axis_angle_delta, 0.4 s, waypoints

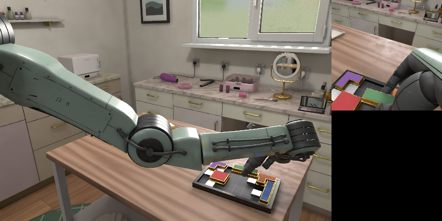R 498 -531 68, 6 49 -87, 99 -12 0, 7, tips 20 38 148, 22 74 150, 8 54 76, -13 51 67. Base. Camera -239 -572 520, 87 37 -33, 39 -92 -3

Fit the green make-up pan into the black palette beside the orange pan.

position: -1.2 -1.1 -0.6; rotation: 0.62 0.78 -0.03 0.6; gripper: 0.0; thumb: 0.2 1.4 -0.4; index: 0.1 -1.3 -0.4; middle: 0.0 0.0 0.0; ring: 0.0 -0.1 0.1
base: 0.0 0.0 0.0
